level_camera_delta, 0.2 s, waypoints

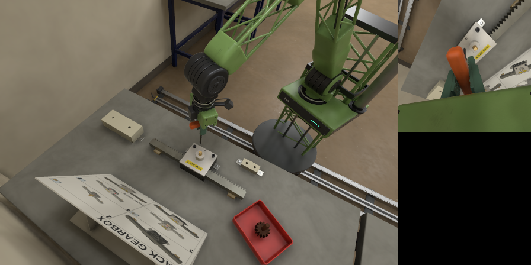R 32 595 441, 0 100 -1, 38 -1 -92, 17. Base. Camera 763, 3 81 59, 100 -4 0

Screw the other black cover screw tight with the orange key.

R506499496500459500483 B500500500
